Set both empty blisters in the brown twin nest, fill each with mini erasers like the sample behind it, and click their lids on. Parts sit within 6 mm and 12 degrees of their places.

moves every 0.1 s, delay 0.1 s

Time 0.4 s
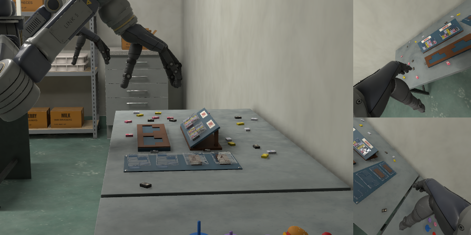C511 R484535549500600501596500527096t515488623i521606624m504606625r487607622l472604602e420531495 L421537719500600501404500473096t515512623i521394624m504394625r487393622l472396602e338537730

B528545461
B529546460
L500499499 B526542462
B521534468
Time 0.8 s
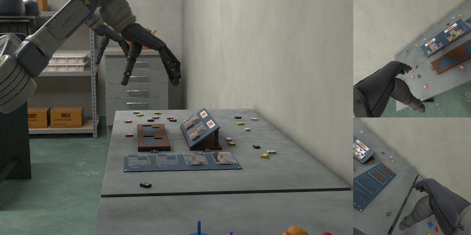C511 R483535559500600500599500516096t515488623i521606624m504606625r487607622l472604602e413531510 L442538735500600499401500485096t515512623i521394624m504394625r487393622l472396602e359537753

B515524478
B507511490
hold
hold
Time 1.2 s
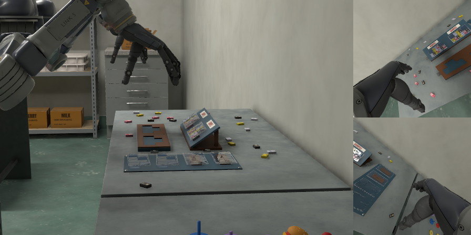C511 R483535562500600500600500510096t515488623i521606624m504606625r487607622l472604602e409532519 L452538740500600500400500490096t515512623i521394624m504394625r487393622l472396602e373536765

hold
hold
hold
hold
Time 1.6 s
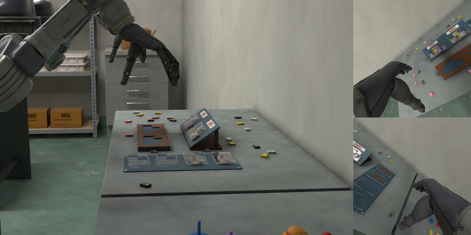C511 R483535561500600500599500510096t515488623i521606624m504606625r487607622l472604602e409531518 L451538739500600500400500490096t515512623i521394624m504394625r487393622l472396602e372536765

hold
hold
hold
hold
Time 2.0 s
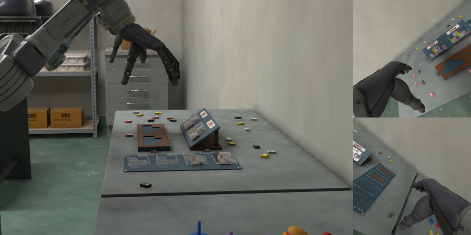C511 R483535561500600500599500510096t515488623i521606624m504606625r487607622l472604602e409531518 L451538739500600500400500490096t515512623i521394624m504394625r487393622l472396602e372536765

Li499500500m500504500
Li498500500m500524497r500516501l500505502
Li496500500m501551480r500544493l502529507
Li495500500m502556456r502563465l506558492
Lm502536456r503550448l507560464
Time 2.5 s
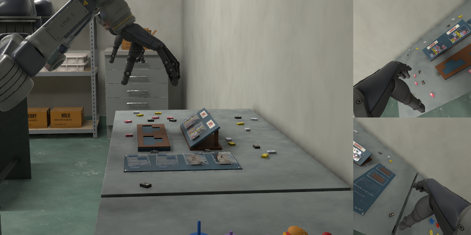C511 R483535561500600500599500510096t515488623i521606624m504606625r487607622l472604602e409531518 L451538739500600500400500490084t515512623i518395624m505432616r487423620l473413608e372536765

Lm501514471r502522455l505536455
Lr501504479l501509465
Lm500501495
R499500501t500502501i500498501m500498500r500498500l500498501 Lt500498501i500502501r500500496l501499494
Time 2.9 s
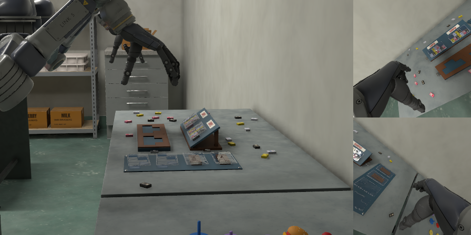C511 R483535561500600500599500510096t515488623i521606624m504606625r487607622l472604602e409531518 L451538739500600500400500490071t515512623i515396624m506456578r490460570l478461563e372536765

R497502509t500510501i500490501m500489500r500489500l500492504 Lt500490501i500511501
R493505521t500511501i500489501m500488500r500488500l500492504 Lt500489501i500512501
R491517531500499500500t500513500i500487500m500488500r500488500 Lt500486501i500512497
R490530537t500503500i500499500m500499500r500495500l501496502 Li500510490
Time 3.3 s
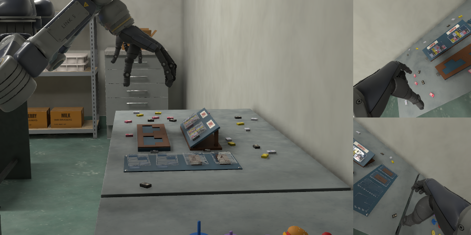C511 R481537567500600500599500510083t515498624i521595626m504596625r487596622l472597606e411532519 L451538739500600500400500490057t515504624i515408626m506456575r490460567l479461560e372536765

R489542540500499500500t500507501i500497500m500498500r500494500l501494503e504521508 Lt500495499i501512482
R489548540500498500500t500504500i500496500m500495500r500495500e502524509 Lt500499497i501511485
R489549537t500505500i500496500m500495500r500496500l500497501 Lt500496493i501510491
R490547532i500496500m500495500l500498501 Lt501490486i501509498
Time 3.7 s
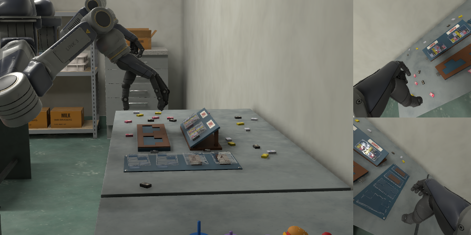C511 R476557585499600500599501513070t515505625i521590625m504591625r488589622l473591608e413541522 L451538739500600500400500490041t515496624i516423608m506456575r490460567l479461560e372536765

R492544528500499499500t500503500m500499500 Lt500489484i500505500
R493543524500498499500t499500500i500499500m500498500e493524512 Lt500490487i500504500
R494538519t500499500e491519510 Lt500491494
R495532514t500499500e491515508 Lt501491498
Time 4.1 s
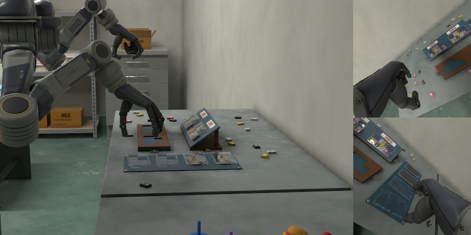C511 R473577597500600500599500514066t515507625i521588626m504588625r488588622l473590609e412553528 L451538739500600500400500490024t516483608i517430608m506456575r490460567l479461560e372537765

R496524509 Lt500500499i500503499m500500499r500500499l500500499
R498517505500499500500 Lt500503500i500501500l500501500
R499509502 Lt500499500l500500501
Lt501497500l500500501
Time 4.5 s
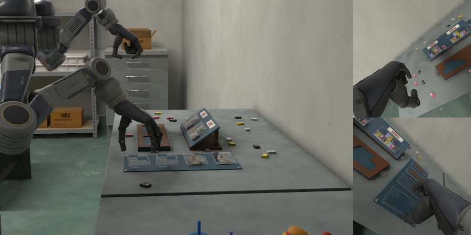C511 R472586601500600500599500515066t515506625i521588626m504588625r488588622l473590609e409558531 L451538739500600500400500490021t516480607i517432607m506456574r490460566l479461559e372536765

Li500499500m500500501
Lt500499499i500501499m500501500l500500499
Lt500499500i500499500m500500501
hold
Lt500499500
R498500499 L498499499
Ll500500501
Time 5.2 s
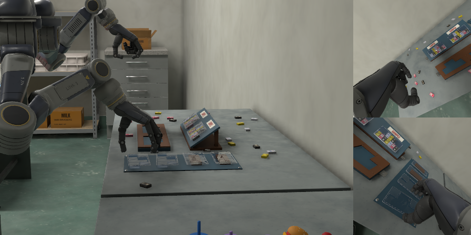C511 R472587601500600500599500515066t515506625i521588626m504588625r488588622l473590609e408558531 L451538739500600500400500490017t517476606i517431607m506456575r490460566l479461559e372536765

R499499499
hold
hold
R499508503
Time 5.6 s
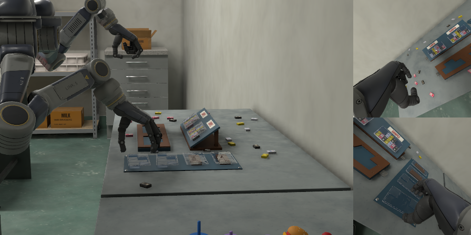C511 R472587601500600500599500515066t515506625i521588626m504588625r488588622l473590609e408558531 L451538739500600500400500490017t517475606i517431608m506456575r490460566l478461560e372536765

R499515506500501500500
R499515505
R499513503
R499509500
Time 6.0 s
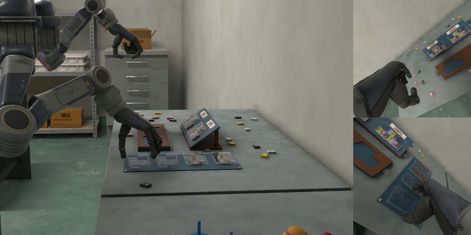C511 R472592603500600500599500514066t515506625i521588626m504588625r488588622l473590609e407561533 L451538739500600500400500490017t517475606i517431608m506456575r490460566l478461560e372536765

R499505499t500504500i500497500m500496500r500496500l500497500
Ri500496500m500495500r500495500l500496500
Rt500504500i500496500m500495500r500495500l500496500
Rt500504500i500495500m500495500r500495500l500496500
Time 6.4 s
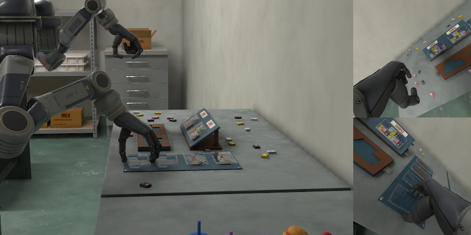C511 R472595603500600500599500514060t515509625i521585626m504584625r488584622l473586609e406561533 L451538739500600500400500490017t517475606i517431608m506456575r490460566l478461560e372536765

Rt500504500i500495500
Rt500501500i500500499m500499500r500495500l500495500
R499500500t500506500i500499500r500497500
hold
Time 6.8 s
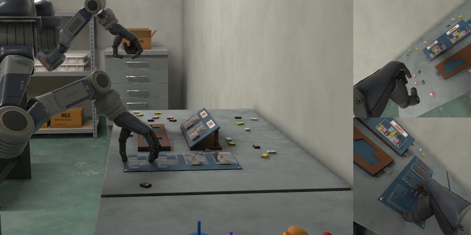C511 R472594603500600500599500514058t515509625i521582625m504582626r488580622l473581609e406561533 L451538739500600500400500490017t517475606i517431608m506456575r490460566l478461560e372536765

R499498500t500507499i500498500m500498499r500499500
R499492500i500497500l500499500
R500486500
R500488505t499506500
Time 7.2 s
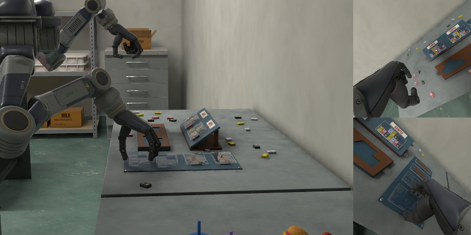C511 R472592603500600500599500514056t516511624i521582625m504582625r487580622l473579609e406561533 L451538739500600500400500490017t517475606i517431608m506456575r490460566l478461560e372536765

R500492512m500498500
R500494519
R500495523e527506515
R500495526500501500500e530506519
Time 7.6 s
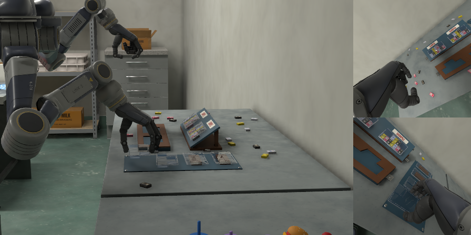C511 R472589609500600500599500514056t515511624i521582625m504582625r487580622l473579609e414563537 L451538739500600500400500490017t517475606i517431608m506456575r490460566l478461560e372536765

R500495528e531507523
R500495529e530506525
R501496529e528504526
R501497530e527503527
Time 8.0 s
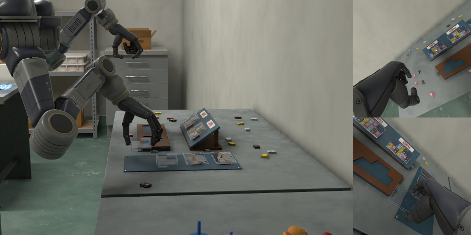C511 R472587622500600500599501514056t515511624i521582625m504582625r487580622l473579609e427565546 L451538739500600500400500490017t517475606i517431608m506456575r490460566l478461560e372536765

R500498530501501499500e525501528
R500497531e524500529
R501497532e524498530
R501498533500500500500e522496532
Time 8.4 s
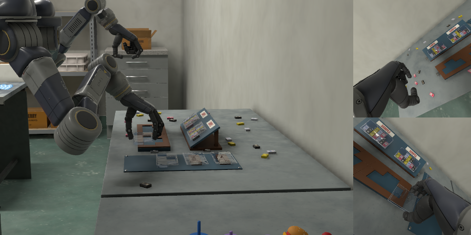C511 R473586636500600500599500513056t515511624i521582625m504582625r487580622l473579609e439566559 L451538739500600500400500490017t517475606i517431608m506456575r490460566l478461560e372536765

R501498534e520495534
R501499537e519494536
R501499539501501500500e518493537
R501499541e516491539
